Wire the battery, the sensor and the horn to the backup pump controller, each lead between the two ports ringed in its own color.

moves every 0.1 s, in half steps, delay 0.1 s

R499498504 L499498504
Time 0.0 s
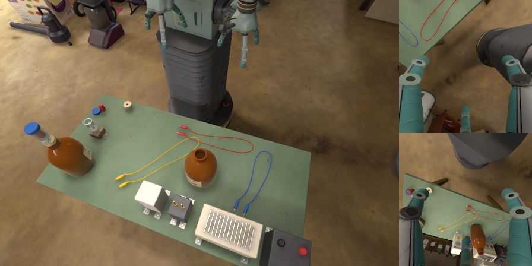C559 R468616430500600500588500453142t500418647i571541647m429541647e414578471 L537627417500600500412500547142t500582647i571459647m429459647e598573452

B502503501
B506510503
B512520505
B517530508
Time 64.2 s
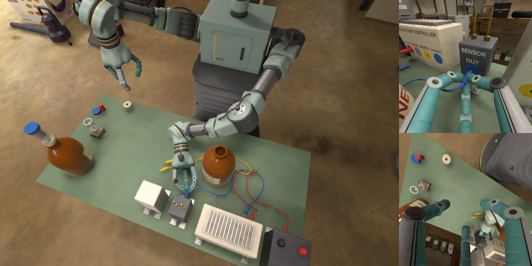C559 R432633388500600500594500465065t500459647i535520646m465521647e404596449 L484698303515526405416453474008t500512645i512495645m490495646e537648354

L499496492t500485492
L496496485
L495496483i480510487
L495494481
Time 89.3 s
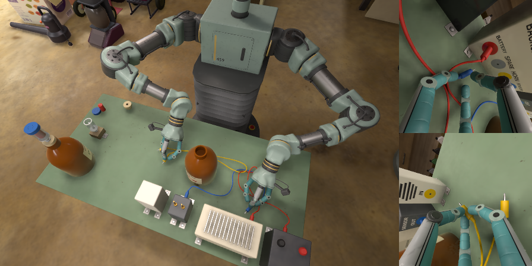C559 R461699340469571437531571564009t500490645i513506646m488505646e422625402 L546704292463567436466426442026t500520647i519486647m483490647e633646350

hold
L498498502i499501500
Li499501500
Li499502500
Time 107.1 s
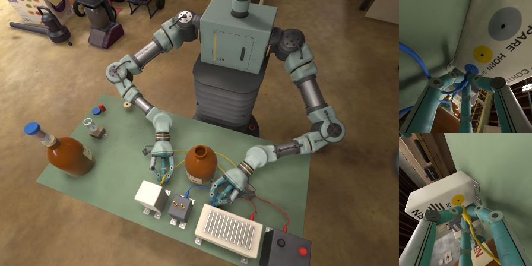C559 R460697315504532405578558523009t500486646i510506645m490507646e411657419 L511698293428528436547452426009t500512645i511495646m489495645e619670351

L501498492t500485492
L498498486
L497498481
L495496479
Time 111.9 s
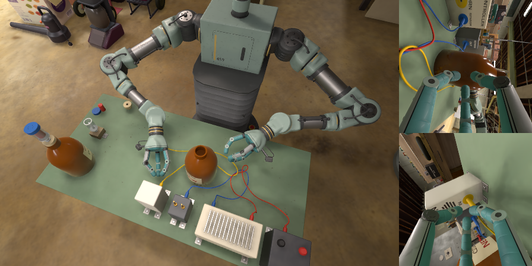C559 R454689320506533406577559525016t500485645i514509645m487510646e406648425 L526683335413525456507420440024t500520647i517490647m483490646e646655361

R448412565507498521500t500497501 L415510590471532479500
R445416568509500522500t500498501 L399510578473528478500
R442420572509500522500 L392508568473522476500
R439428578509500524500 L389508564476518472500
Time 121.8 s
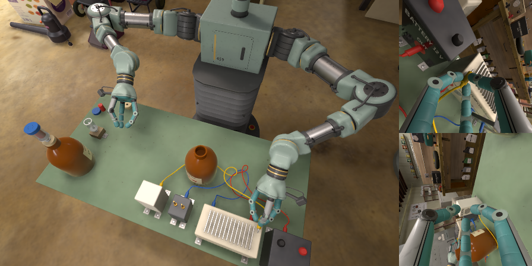C559 R425657355493544411552578535023t500480647i517510646m483510646e395622468 L546675273472560425479420444012t500514646i513494647m487494647e622616345

Lt500491496i488505493m511504494
Lt500485493i482509488m518508489
L503498507t500485492i480511486m519509488
L505492517
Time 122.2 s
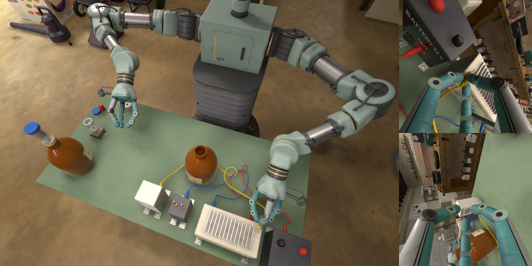C559 R425657355493544411552578535023t500480647i517510646m483510646e395622468 L546675273472560425479420444008t500512645i511494646m488495646e622616345

L511488534m519510488
L520488554500500502500i481511488
L517498559497498510500
L506516552490498523500
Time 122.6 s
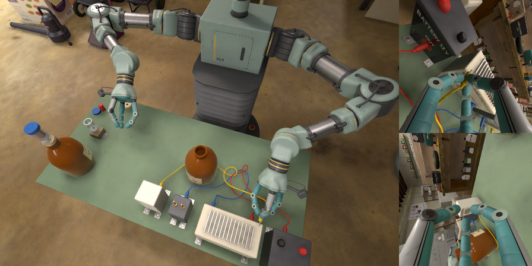C559 R425657355493544411552578535023t500480647i517510646m483510646e395622468 L548674281472559425481419444008t500511645i511495646m488495646e628616348

L489530535489498533500
L475534516492498541500
L468532509500498542500
L468530509508500542500
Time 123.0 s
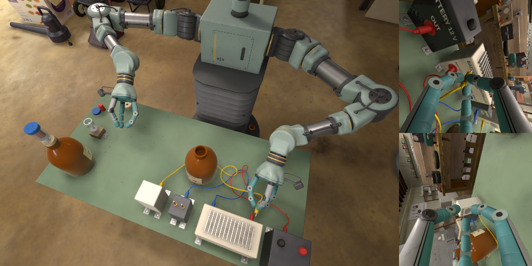C559 R425657355493544411552578535023t500480647i517510646m483510646e395622468 L545679285462549421498415448008t500511645i511495646m488495646e632626348

L470526514514500541500
L470526514514500541500e498540500
L468530513514500541500e494548499
L464532513514502541500
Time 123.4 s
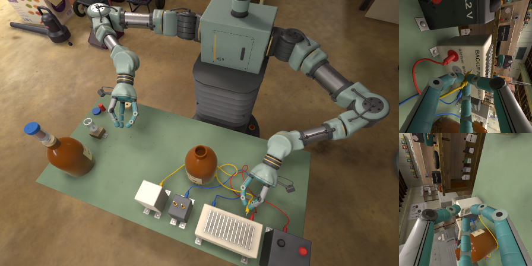C559 R425657355493544411552578535023t500480647i517510646m483510646e395622468 L539685287450544425520421441008t500511645i511495646m488495646e633635349

L464532513516502541500
L468528511514500541500
L468528513512500538500
L465532515510500530500
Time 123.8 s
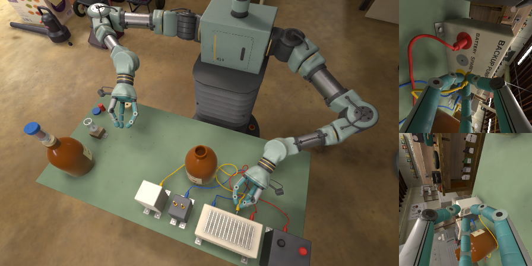C559 R425657355493544411552578535023t500480647i517510646m483510646e395622468 L532691289440537429538435434008t500511645i511495646m489495646e632645349

L463532515507500519500
L466528513
L474518508
L485508506
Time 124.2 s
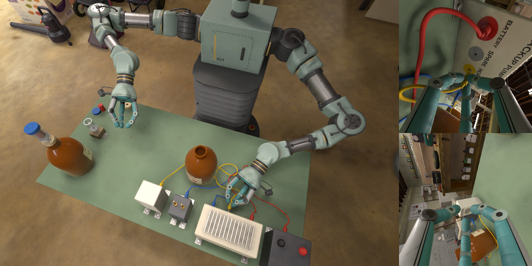C559 R425657355493544411552578535023t500480647i517510646m483510646e395622468 L525697291436533431545442432008t500511645i511495646m489495646e627656349

L495502503
hold
L500498502
hold
hold
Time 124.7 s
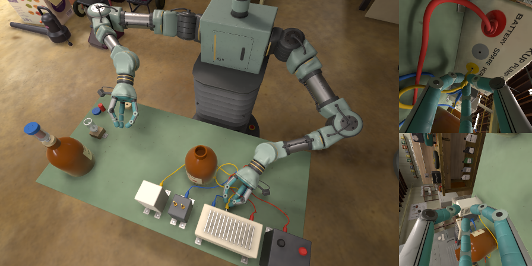C559 R425657355493544411552578535023t500480647i517510646m483510646e395622468 L524697291436532430545442432008t500511645i511495646m489495646e627657349

hold
L498498498
L497498493
L495498491
L495496493
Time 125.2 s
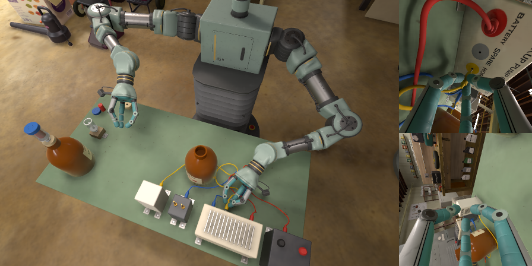C559 R425657355493544411552578535023t500480647i517510646m483510646e395622468 L523698291436533430545442432008t500511645i511495646m489495646e626657349

L497496495
L499498494
L499498496
hold
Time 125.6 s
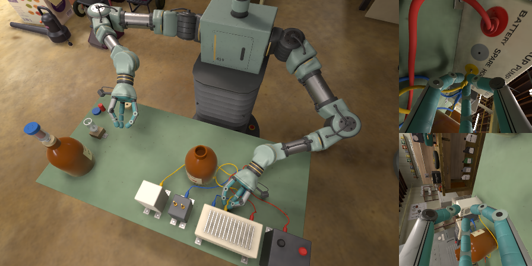C559 R425657355493544411552578535023t500480647i517510646m483510646e395622468 L522698289436533431545442432008t500511645i511495646m489495646e625657348

L500496500
hold
hold
L501496496t500485492i479511486m521510486
L499496492
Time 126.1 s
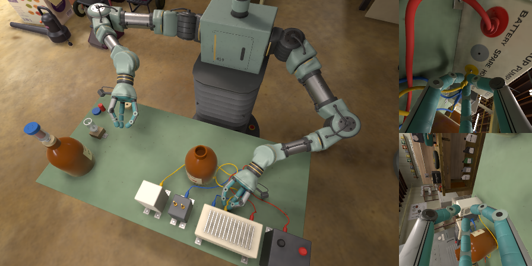C559 R425657355493544411552578535023t500480647i517510646m483510646e395622468 L522698289436533430545442432008t500511645i511495646m489495646e625657348

L498494486
L495494481m522511486
L495494479
L495494479
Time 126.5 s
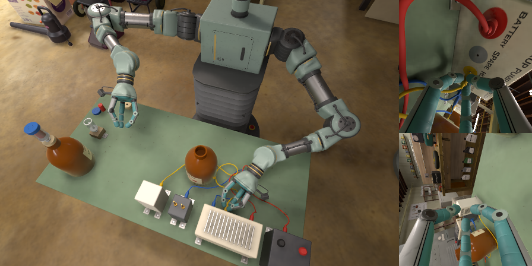C559 R425657355493544411552578535023t500480647i517510646m483510646e395622468 L522697287436533431545443431007t500510645i511494646m489495646e624657348

hold
R500498498502500500500
L498496488
R502498500
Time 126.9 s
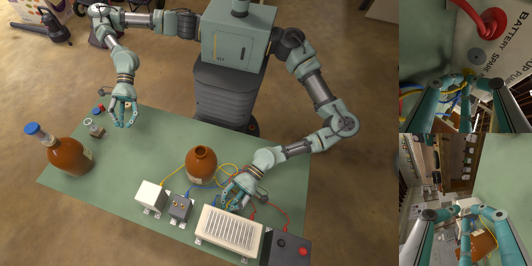C559 R425657355493544411552578535023t500480647i517510646m483510646e395622468 L522697286436533431544443431007t500510645i511493646m489494646e623656347

hold
Lm521512486
L501496496t500492495i485509490m515508490
L502498500t500502499i497502497m504502497
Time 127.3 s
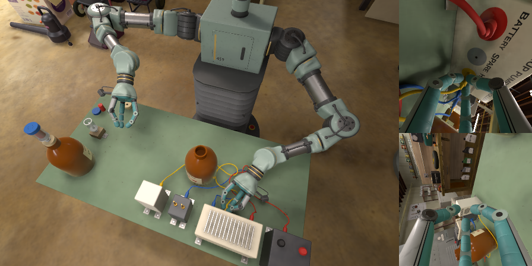C559 R425657355493545411552578535023t500480647i517510646m483510646e395622468 L522697286436533431544443431007t500510645i511493646m489494646e623656347

L502498502t500509502i505497501m495497501
L506496503t500510502i506497501m494496501
L514490512t500509502i507496501m494496501
L526482526500498500500t500503501i504498501m497498501
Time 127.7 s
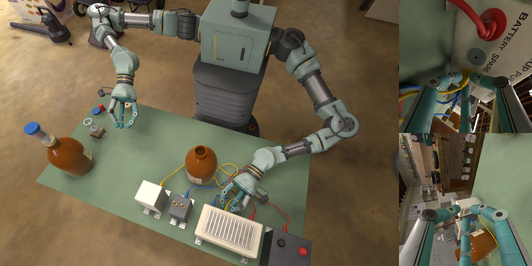C559 R425657354493545411552578535023t500480647i517510646m483510646e395622468 L522697286436533430545442432020t500519646i515491646m484491646e623657348

L545468539500496498500i501499500
L560456542501490492500t500499500
L576452534501480480500m501500500
L587454526505472470500t500504500i503498500m497498500
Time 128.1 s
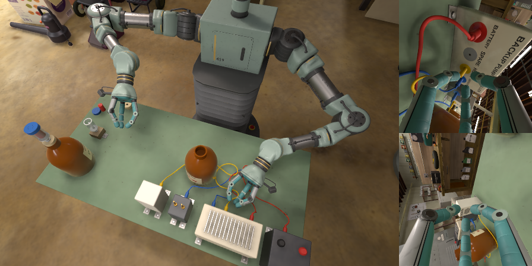C559 R425657355493545411552578535023t500480647i517510646m483510646e395622468 L532691293442536427546440434024t500520647i517490646m482490647e633651351

L595452517508470461500t500509500i508496500m493496500e530426505
L601446514513472457500m493496500e525420506
L604440510515476456500e525412508
Re501502494 L606438506519480456500e528418514
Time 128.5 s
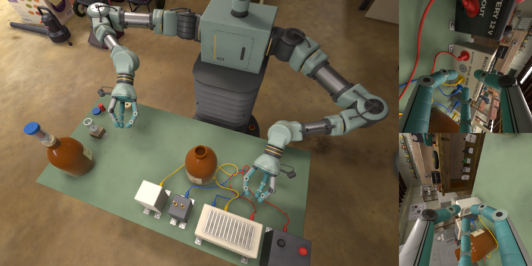C559 R425657355493545411552578535023t500480647i517510646m483510646e395622468 L551682295467552421541433438040t500528647i525486646m476486647e639637353

L605434500523484457500
L604432496525488457500
L604434492529492458500
L603434490528496460500
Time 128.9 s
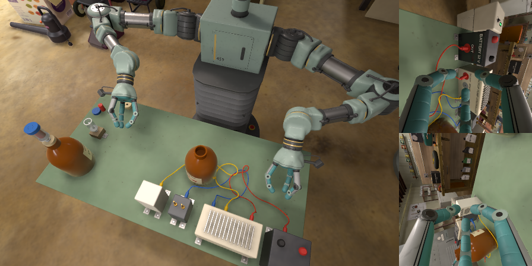C559 R425657355493545411552578535023t500480647i517510646m483510646e395622468 L571671295489569428528433431042t500529647i525486646m475486647e644624357

L595436488528498466500
L584444491525500469500
L570454493522502475500
L556464494517502480500
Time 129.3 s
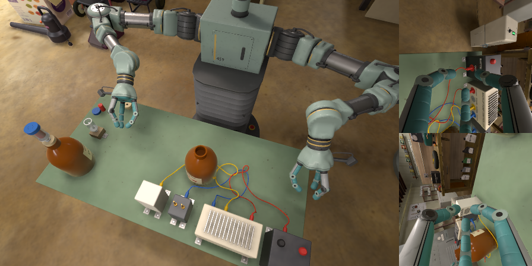C559 R425657355493545411552578535023t500480647i517510646m483510646e395622468 L586662293503579439517440422042t500529647i525486646m475486647e647618360

L533478497510500487500
L514488498
hold
L500498502500500500500
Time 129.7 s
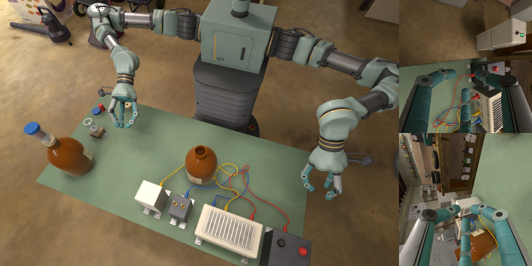C559 R425657355493545411552578535023t500480647i517510646m483510646e395622468 L592659292508583444512444418042t500529647i525486646m475486647e647615361

hold
L502498502
hold
hold
hold
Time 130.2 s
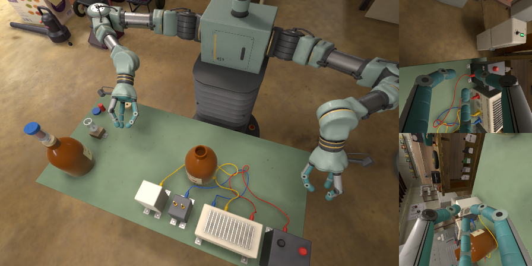C559 R425657355493545411552578535023t500480647i517510646m483510646e395622468 L592659292508583444512444418042t500529647i525486646m475486647e647615361

hold
hold
hold
hold
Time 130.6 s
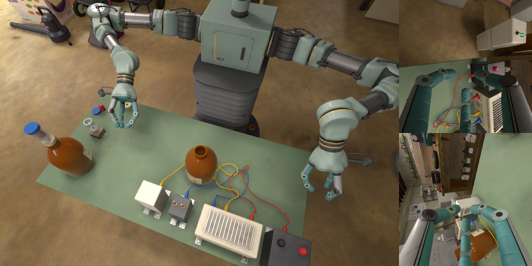C559 R425657355493545411552578535023t500480647i517510646m483510646e395622468 L592659292508583444512444418042t500529647i525486646m475486647e647615361

hold
hold
hold
hold
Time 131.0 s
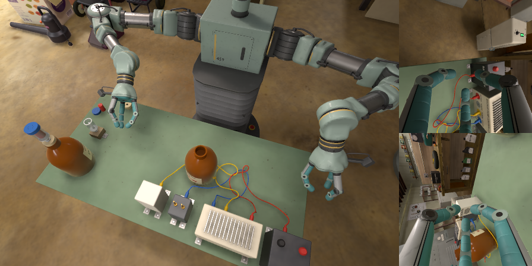C559 R425657355493545411552578535023t500480647i517510646m483510646e395622468 L592659292508583444512444418042t500529647i525486646m475486647e647615361

done
